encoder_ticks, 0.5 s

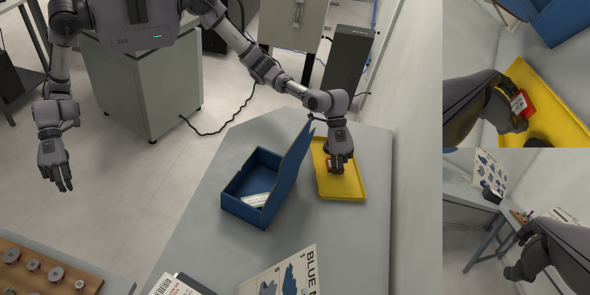R joints -13 21 135 9 -64 16, 448 -319 883, 33 1 -94, 94 1 33, 54, tips 15 12 124, 24 81 125, 5 81 125, -11 40 66, -27 37 59. L joints 25 37 74 46 -63 -38, 590 548 820, 12 21 -97, -92 39 -3, 51, tips 15 -13 124, 23 -80 125, 5 -80 125, -11 -40 61, -27 -37 56. Torso joints 390. Base. Camera 1211 -84 1695, -67 23 -71, 31 95 1
1905,2291,3579,2155,1318,2231,54,15,12,124,24,81,125,5,81,125,-11,40,66,-27,37,59,2335,2474,2895,2567,1329,1611,51,15,-13,124,23,-80,125,5,-80,125,-11,-40,61,-27,-37,56,390,0,0,2048

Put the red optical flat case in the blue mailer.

1905,2292,3579,2155,1318,2231,54,15,12,124,24,81,125,5,81,125,-11,40,66,-27,37,59,2347,2498,2942,2574,1281,1646,37,16,-28,122,22,-71,124,5,-71,123,-11,-40,58,-27,-38,53,390,0,0,2048
